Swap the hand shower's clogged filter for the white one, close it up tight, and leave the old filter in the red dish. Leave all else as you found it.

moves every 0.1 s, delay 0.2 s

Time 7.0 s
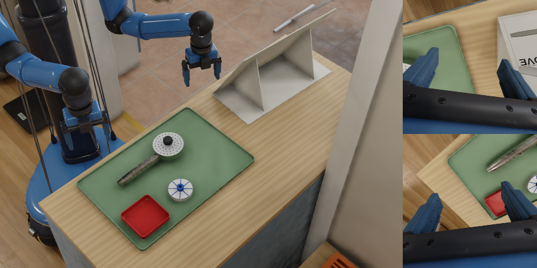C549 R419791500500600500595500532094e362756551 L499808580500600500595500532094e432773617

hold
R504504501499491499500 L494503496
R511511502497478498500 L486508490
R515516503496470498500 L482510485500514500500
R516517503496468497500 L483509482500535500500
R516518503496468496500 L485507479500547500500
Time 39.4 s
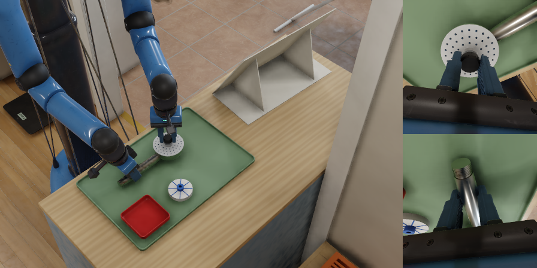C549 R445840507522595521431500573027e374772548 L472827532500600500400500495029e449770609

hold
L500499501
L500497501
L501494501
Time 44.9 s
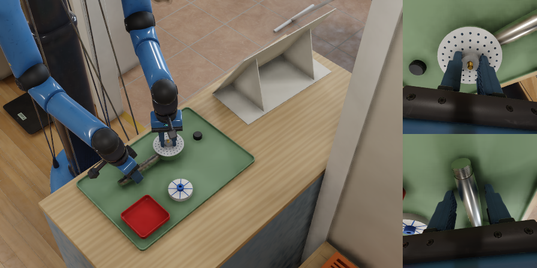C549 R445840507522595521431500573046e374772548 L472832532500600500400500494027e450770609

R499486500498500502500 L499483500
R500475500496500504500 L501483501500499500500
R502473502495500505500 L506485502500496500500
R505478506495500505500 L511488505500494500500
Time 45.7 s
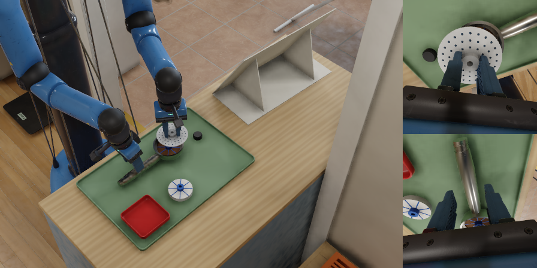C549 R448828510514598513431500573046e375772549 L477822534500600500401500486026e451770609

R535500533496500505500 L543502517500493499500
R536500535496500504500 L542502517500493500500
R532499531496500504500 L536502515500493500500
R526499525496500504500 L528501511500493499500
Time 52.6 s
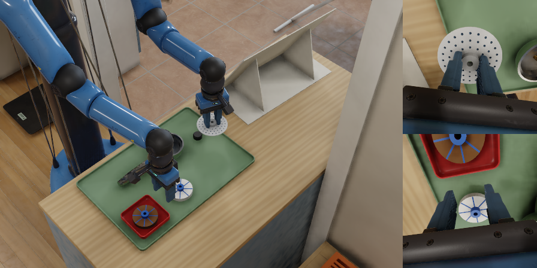C549 R473830484500600500432500573046e407757527 L507824545500600500406500465027e459769609

R514500515
hold
hold
hold
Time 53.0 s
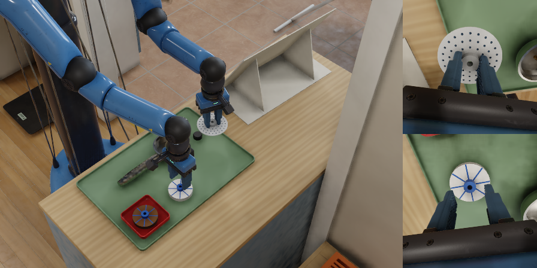C549 R482830493500600500432500573046e414754530 L507824546500600500406500465027e459769609

hold
hold
R500510500500500500490
R500519500
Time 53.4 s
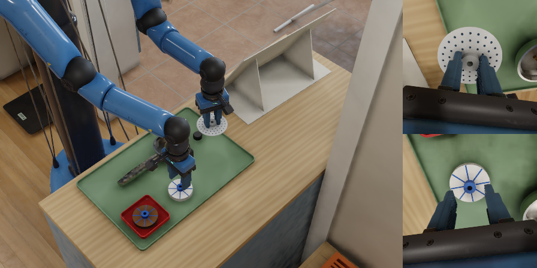C549 R482830492500600500432500573046e414754530 L507824545500600500406500465027e459769609

R500518500
R500513500
R499507500
hold
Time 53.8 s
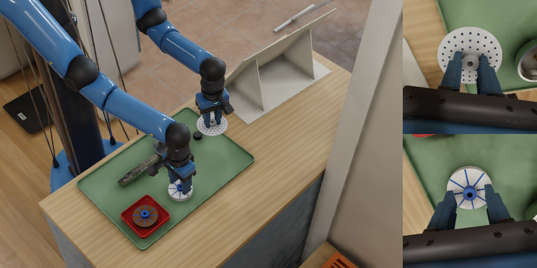C549 R482837492500600500432500573041e416752529 L507824546500600500406500465027e459769609

hold
R500499500500499500464
hold
hold
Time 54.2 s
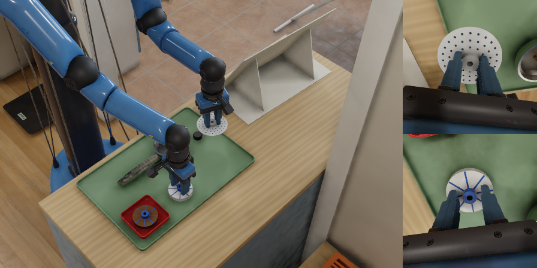C549 R482838492500600500431500573029e416751529 L507824546500600500406500465027e459769609

hold
R500494502
R499484504
R497480509
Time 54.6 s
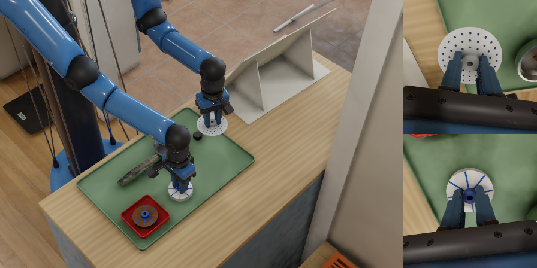C549 R482837492500600500431500572021e416751528 L507824545500600500406500465027e459769609

R495482516
R492483525
R490482536
R489483541
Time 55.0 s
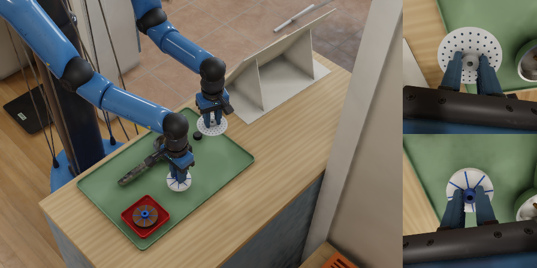C549 R481829498500600500431500572021e411756533 L507824545500600500406500465027e459769609

R489484541
R489488539
R489494538
R490498536
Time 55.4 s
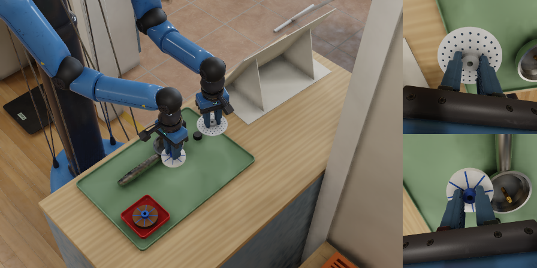C549 R476822515500600500431500572021e402764542 L507824546500600500406500465027e459769609

R491500534
R493501525
R497500512
R499500503
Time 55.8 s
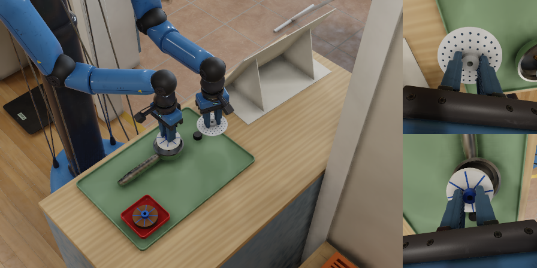C549 R472821531500600500431500572021e395767549 L507824546500600500406500465027e459769609

hold
hold
R501503499
R501505499
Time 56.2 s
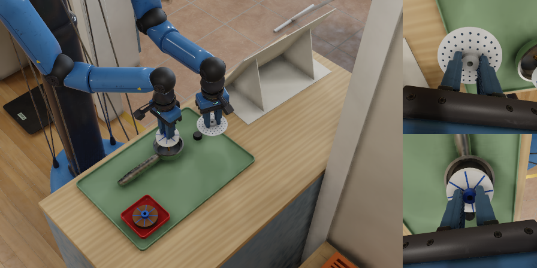C549 R472821532500600500431500572021e394768550 L507824546500600500406500465027e459769609

R500507500
R499508500
R499505500
R500501500
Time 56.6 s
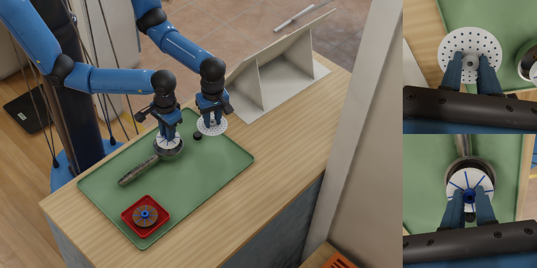C549 R472824532500600500431500572021e394768550 L507824546500600500406500465027e459769609

hold
hold
R500508501
R500517500
R500520500
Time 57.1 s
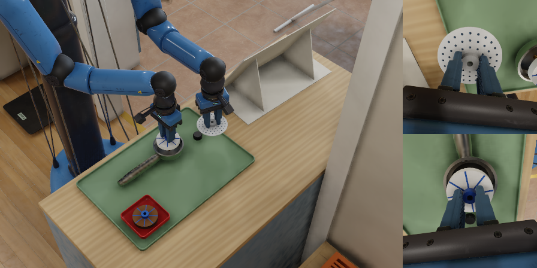C549 R472825532500600500431500572021e394768550 L507824546500600500406500465027e459769609

R500519500
R500516500
R500511500500501499525
R500506500
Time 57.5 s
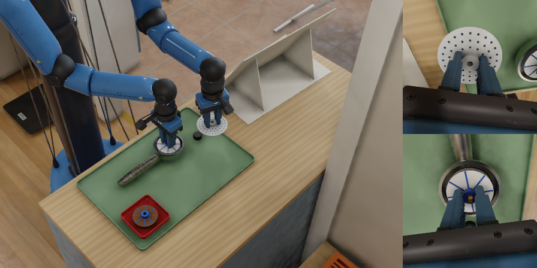C549 R472833532500600500431500572021e394768550 L507824546500600500406500465027e459769609

R499502500500500500500
hold
hold
hold
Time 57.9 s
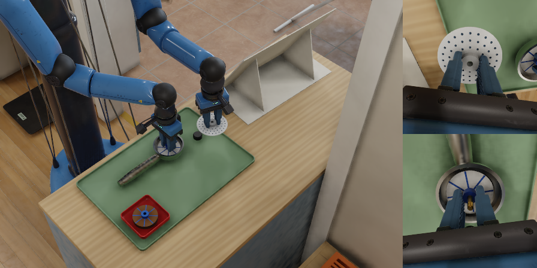C549 R472836532500600500431500573028e394768550 L507824546500600500406500465027e459769609

hold
hold
R500487501502500498500
R500477501504500496500
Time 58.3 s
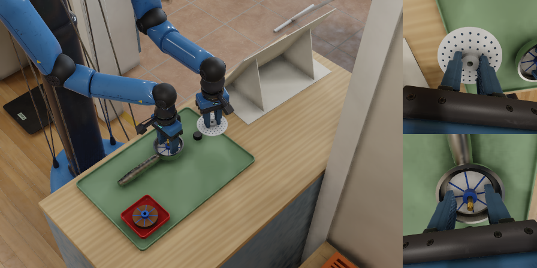C549 R472836532500600500431500573046e394768550 L507824546500600500406500465027e459769609

R497478497504500495500
R493484493505500495514
R486491486505500495500
R480497480505500495500
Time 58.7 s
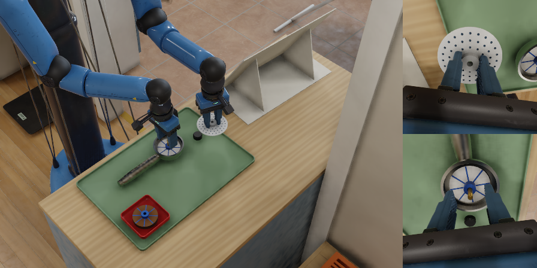C549 R471828531506600505431500573046e391769550 L507824546500600500406500465027e459769609

R473501474505500496500
R469503470504500496500
R467503468504500495500
R468502469504500495500
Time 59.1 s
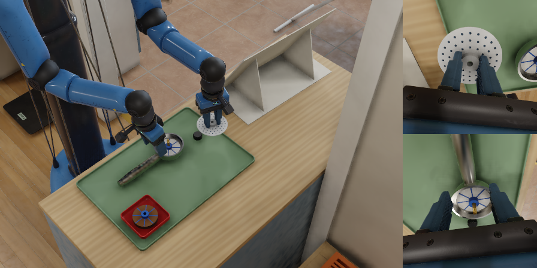C549 R461827522514598513431500573060e382771549 L507824546500600500406500465027e459769609

R472502473504500495500
R478502479504500496500
R488501488503500498500
hold
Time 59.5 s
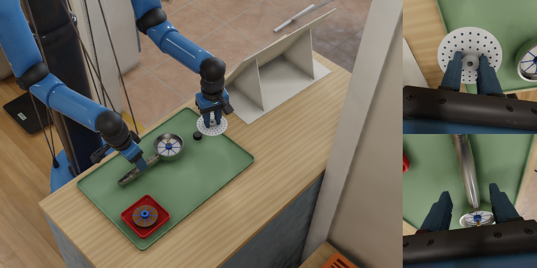C549 R447828509522596520431501573060e374772549 L507824546500600500406500465027e459769609

hold
hold
R499508501500500500492 L485499494500504500500
R499517501 L468498488500509500500
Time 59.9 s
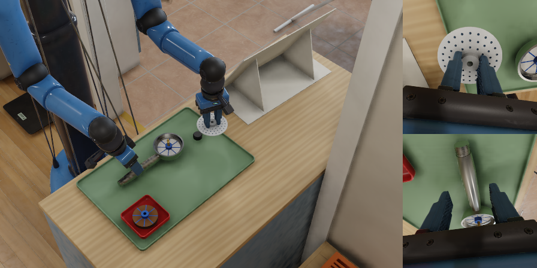C549 R446828507523595522431500573060e373772549 L507824546500600500406500465027e459769609

R499520500 L458498484500510500500
R499519500 L454498482500509500500
R500517500499500500500 L453499482500509500500
R500513500 L456500484500509501500
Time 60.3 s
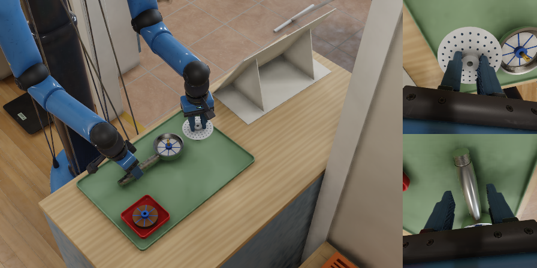C549 R445835507523595522431500573052e373772549 L493823540500600500403500476027e455770610

R500507500 L463502486500509501500
L470504488500509500500
L483505493500506500500
R500499500 L495505498
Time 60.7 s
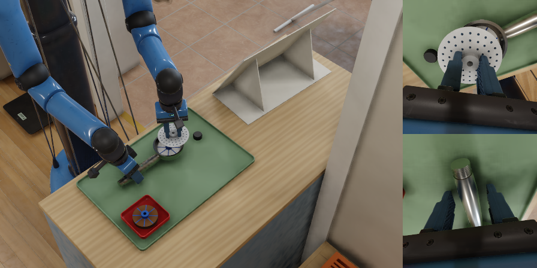C549 R445840507523595521431500573052e374772548 L475824534500600500400500490027e450770610

L500507500
L500508500
L500505500
hold
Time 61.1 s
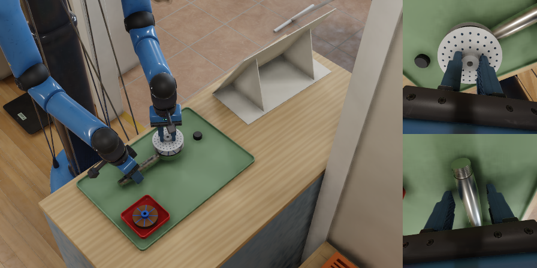C549 R445840507523595521431500573052e374772548 L472827532500600500400500494027e449770609

hold
L500504500
L500509501
L500510500
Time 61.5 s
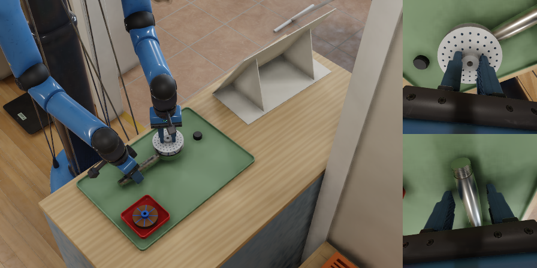C549 R445840507523595521431500573052e374772548 L472828532500600500400500494027e449770609

L500510501
L500506501
hold
hold
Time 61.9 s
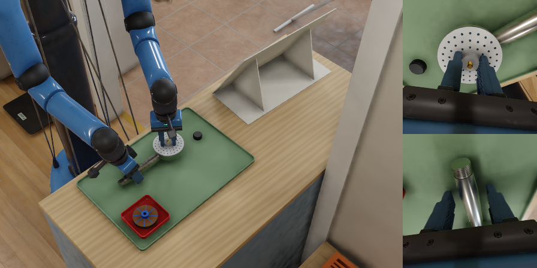C549 R445840507523595521431500573052e374772548 L472832532500600500400500494027e449770609

R500500500500500500460 L500500501500500500522
R500500500500500500460
R500499500500500500460
R500499501500500500460
R500500501500500500471
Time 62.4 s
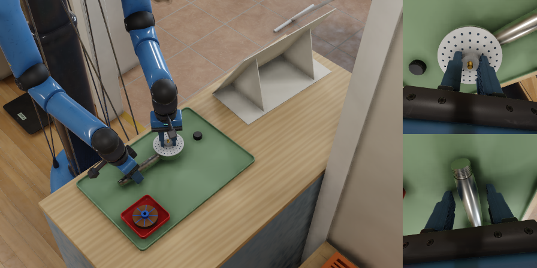C549 R445840507523595521431500573044e374772548 L472832532500600500400500494026e449770609

hold
hold
L500500499
hold
hold
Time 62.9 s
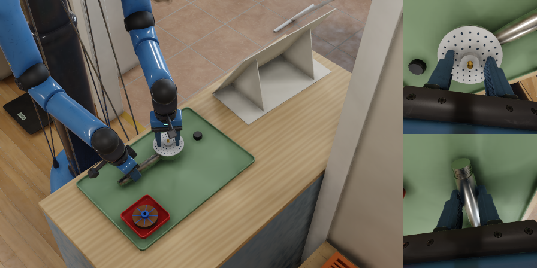C549 R445840507523595521431500573027e374772548 L472832533500600500400500494048e449770609

hold
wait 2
L500489501
L501480501
L506482504
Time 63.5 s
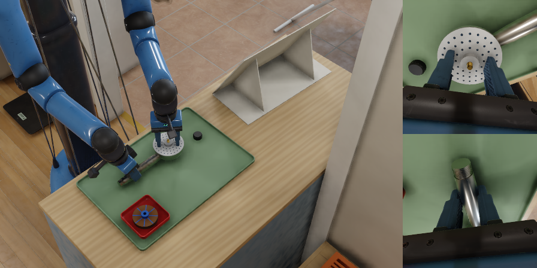C549 R445840507523595521431500573027e374772548 L472832532500600500400500494048e449770609

L513489508
L522496514
L528500519
L529503520
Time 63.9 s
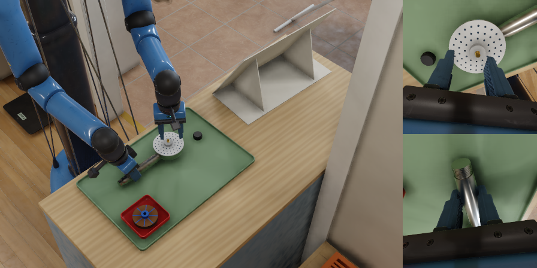C549 R445840507523595521431500573027e374772548 L476825535500600500400500494048e450770610

L526504518
L523507515
L520510513
L516512511
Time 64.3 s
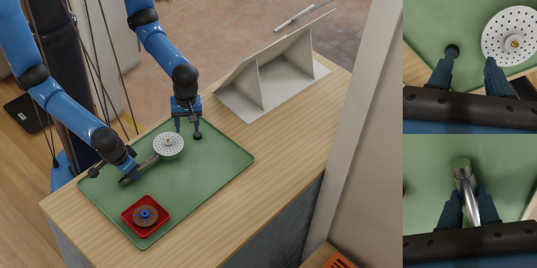C549 R445840507522595521431500573027e374772548 L488827543500600500400500494048e452771614

L513513509
L508508505
hold
L500500500
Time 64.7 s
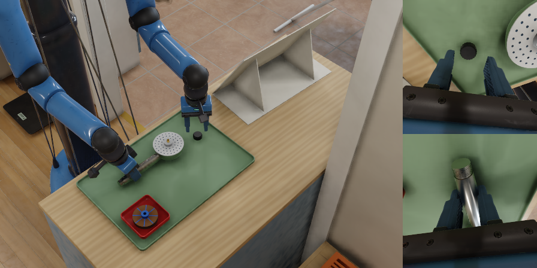C549 R445840507522595521431500573027e374772548 L495832547500600500400500494048e453771615

hold
L500502500500500500494
L500512500
L500521500
L500521499
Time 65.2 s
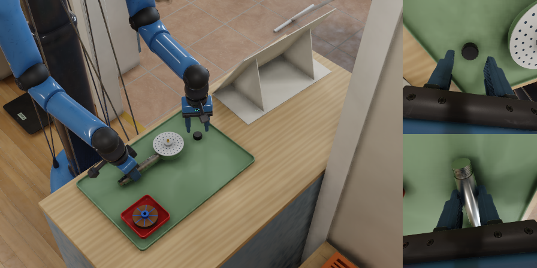C549 R445840508522595521431500573027e374772548 L495833547500600500400500494048e453771615

L500515499
L500508500
hold
hold
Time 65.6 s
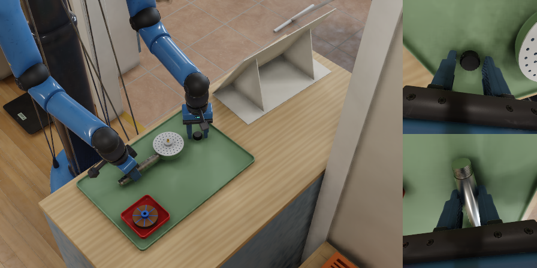C549 R445840508522595521431500572027e374772548 L495841547500600500400500494042e453771614

L500500500500500500460
L500500500500500500460
L500499500500500500460
hold
hold
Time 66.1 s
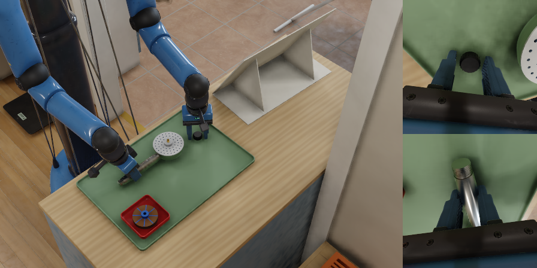C549 R445840508522595521431500573027e374772548 L495842547500600500400500494042e453771614

L500500500500500500471
L500498500
L500485499
L500472499
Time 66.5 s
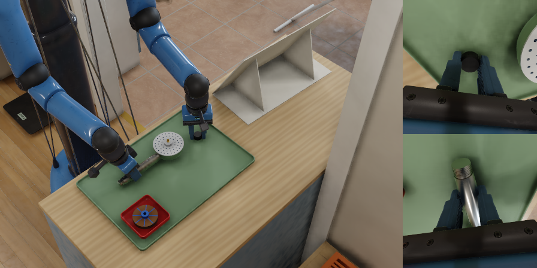C549 R445840508522595521431500573027e374772548 L495842547500600500400500494029e453771614

L499470500
L497474499
L493480496
L489485492
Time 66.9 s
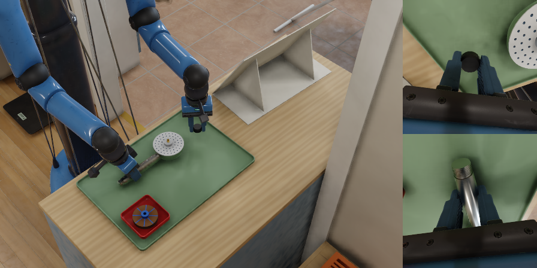C549 R445840508522595521431500573027e374772548 L495830547500600500400500494029e453771615

L483491489
L478497486
L470499480
L464500476
